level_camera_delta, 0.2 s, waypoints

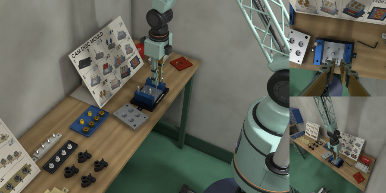R 68 1009 1216, 0 100 0, 50 0 86, 17. Camera 1122, 1 68 73, 100 -1 0

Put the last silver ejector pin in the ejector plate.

R503463518500500500502
